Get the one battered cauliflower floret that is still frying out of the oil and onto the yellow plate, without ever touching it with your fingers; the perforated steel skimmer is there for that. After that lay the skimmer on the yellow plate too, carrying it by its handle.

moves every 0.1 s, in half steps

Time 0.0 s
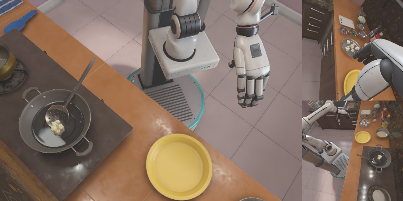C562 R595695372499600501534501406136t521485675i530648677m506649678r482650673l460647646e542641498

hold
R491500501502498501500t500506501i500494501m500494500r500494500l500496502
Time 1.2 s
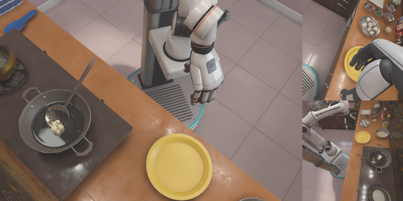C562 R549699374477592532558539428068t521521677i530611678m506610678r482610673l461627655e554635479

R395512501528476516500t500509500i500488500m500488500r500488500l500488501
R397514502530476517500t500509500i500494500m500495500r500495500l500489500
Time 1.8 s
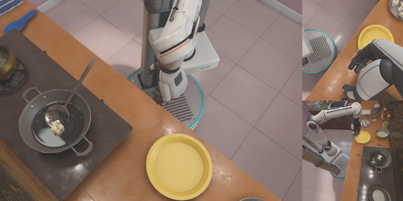C562 R515702377452574548564566462047t521531676i530599678m506600678r482600673l461610655e550636457

R414514509528476516500t500507499i500496499m500499500l500495500
R417516510528476516500t501518497i500490498m500495499
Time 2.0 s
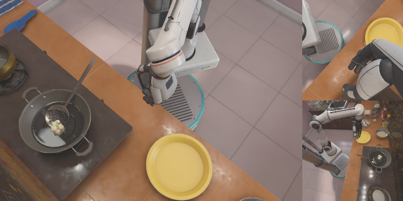C562 R506704378445567550564572474041t522536676i530597677m506599678r482600673l461605655e548637451

R422516510528476516500t500501500i500499500m500499500l500498500
R425516512530476517500t500495501i500505501m500501500l500499500
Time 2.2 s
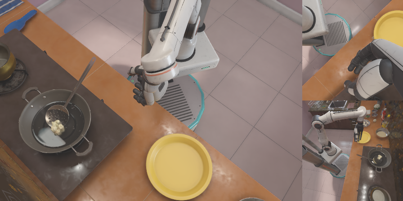C562 R497705379437558551562578487034t522540675i530594677m506597677r482600673l461604655e546638446

R429514513528476516500
R435516516528474516500
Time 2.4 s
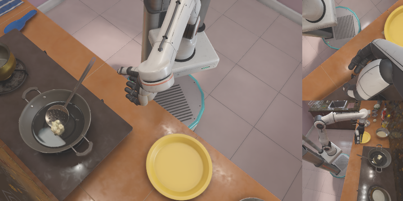C562 R491706380431552551559581498042t522535676i530599678m506599678r482600673l461604655e545639443

R440516518528474516500
R446516518528476516500
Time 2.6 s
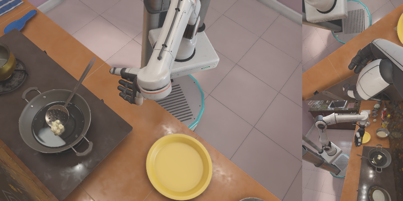C562 R482708382422541548553583515044t522534676i530599678m506599678r482600673l461603655e544640441

R450516520527476518500
R459516519526476515500
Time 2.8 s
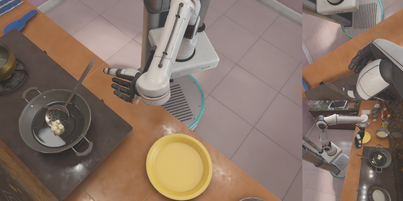C562 R476709384416531545546584528044t522534676i530599678m506599678r482600673l461603655e544640439

R469512517522478514500
R478510515518484510500
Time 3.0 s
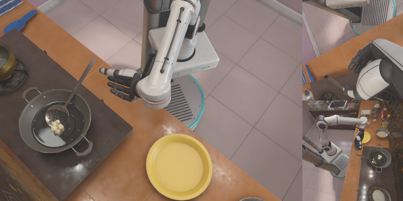C562 R473710386412524540540583538044t522534676i530599678m506599678r482600673l461603655e544640439

R487506510510490507500
R493502506505494504500
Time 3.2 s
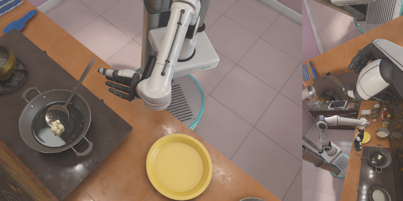C562 R472711387410521539538583541044t522534676i530599678m506599678r482600673l461603655e544640439

hold
R502498501500500500500
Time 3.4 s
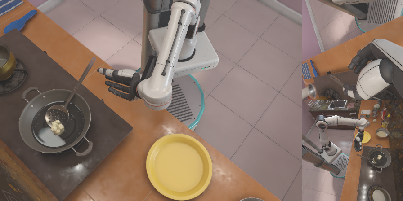C562 R471711387410521538537583542044t522534676i530599678m506599678r482600673l461603655e544640439

hold
Rr500499500l500499500
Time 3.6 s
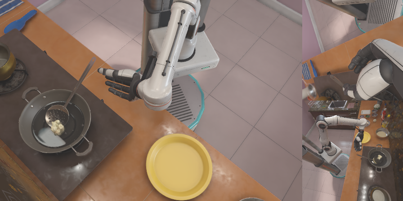C562 R472711387410521538537583542044t522534676i530599678m506599678r482600673l461603655e544640439

R494500504502502501500t500504500i500495500m500496500r500495500l500495500
R485502509505508504500l500495500
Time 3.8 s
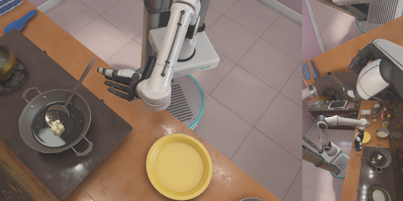C562 R471711387410520540537583542040t522536676i530597678m506597678r482597673l461600655e544641438

R471506516511514511500t500504500i500495500m500496500r500495500l500495500
R456508521516520518500t500503500i500495500m500496500r500495500l500495500
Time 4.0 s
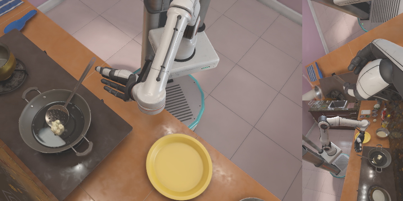C562 R467711389412514546536582544035t522538676i530594678m506595678r482594673l461597655e542642435

R450508526516520518500t500503500i500495500m500496500r500495500l500495500
R451506527512516512500t500503500i500495500m500496500r500495500l500495500
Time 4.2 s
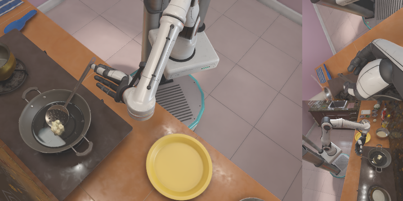C562 R462712392415506553534582546030t522540676i530590678m506592678r482591673l461594655e539645430

R464502524508510508500t500503500i500495500m500496500r500495500l500495500
R478500517t499503500i500495500m500496500r500495500l500495500
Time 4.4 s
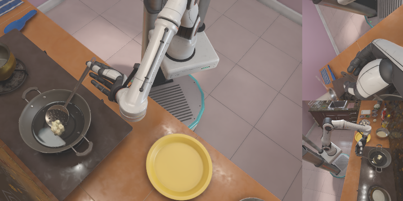C562 R458712395417503556534581547026t522542676i530588678m506590678r482588673l460591655e536646429

R492500509t499504500i500495500m500496500r500495500l501495500
Rt500504500i500495500m500496500r500495500l501495500
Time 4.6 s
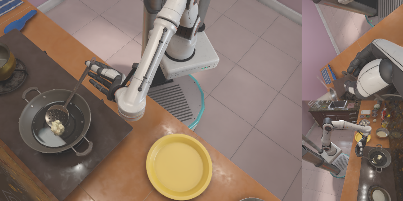C562 R457712396417502556534582547021t521544676i530584678m506587678r482585673l461588655e536646429

Rt500504500i500495500m500496500r500495500l500495500
Rt500504500i500494500m500496500r500495500l500495500
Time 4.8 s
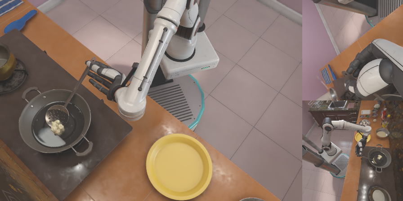C562 R457712395417502555534582547015t521546676i530581678m506584678r482581673l461584655e536646429

Rt500504500i500494500m500496500r500495500l500495500
Rt500504500i500494500m500496500r500495500l500495500
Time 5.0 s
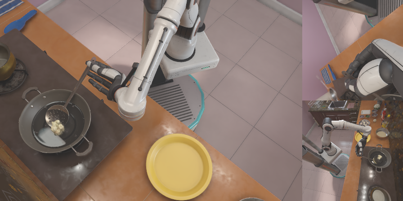C562 R457712395417502555534582547010t521549676i530578678m506582678r482578673l461581655e536646429

Rt500504500i500495499m500496500r500495500l500495500
Rt500504500m500496500
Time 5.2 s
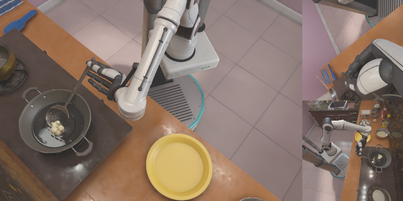C562 R457712395417503555534582547005t522551676i530574678m506579678r482575673l461578655e536646429

Rt500504500i500498500m500495500
Rt500499500i500501500m500495500
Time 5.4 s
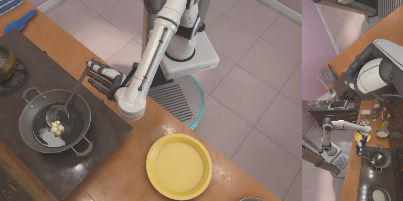C562 R457712395417503555534582547002t522553677i530575678m506576678r482575673l461577655e536646429

Rt500501500i500499500m500501500r500498500l500499500
Rt501511497i500494498m500500499r500496500l500497500
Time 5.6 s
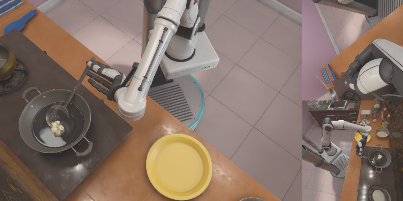C562 R457712395417503555534582547002t522552677i530575678m506576678r482574673l461577655e536646429

Rt502522493i499488496m500497498r500500499l501500500
Rt503528490i499485494m500493497r501495498l500497500
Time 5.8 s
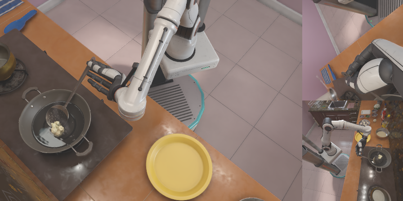C562 R457712395417503555534581547000t522555676i530574678m506575677r482574673l461576655e536646429

Rt502525490r501494497
Rt502525490i498484493r501495498
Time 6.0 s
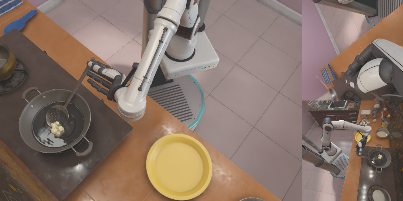C562 R457712395417503555534581547000t522556676i531574678m506575677r482573673l461573655e536646429

Rr501495498
R501496503
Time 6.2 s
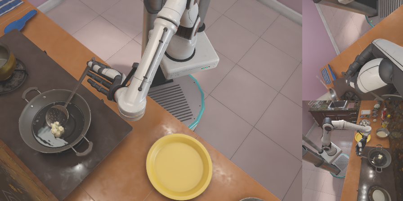C562 R457712395417503555534581547000t521556676i529574678m506575677r483573673l461573655e536646429

hold
R501498503
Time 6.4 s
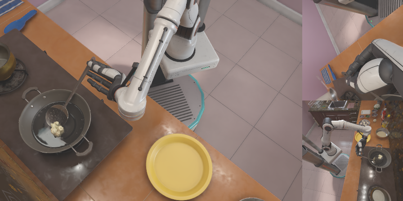C562 R457712396417503555534581547000t521556676i529574678m506575677r483573673l461573655e536646429

hold
hold
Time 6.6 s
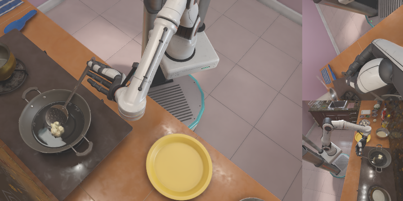C562 R457712396417503555534581547000t521556676i529574678m506575677r483573673l461573655e536646429

hold
R500500504501496503500
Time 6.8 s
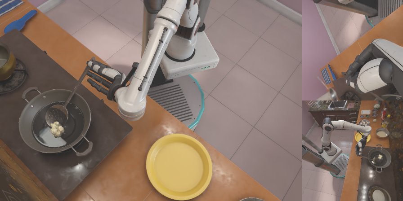C562 R457712396417502555534581548000t521556676i529574678m506575677r483573673l461573655e536646429

R496502509502492505500
R492504514502486510500
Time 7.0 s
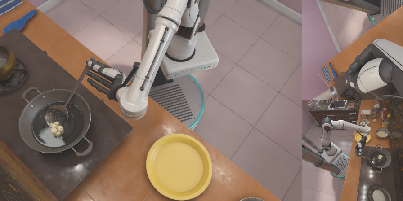C562 R456712396414500552530581550000t521556676i529574678m506575677r483573673l461573655e536646430

R487506516503480512500
R484506517505476513500
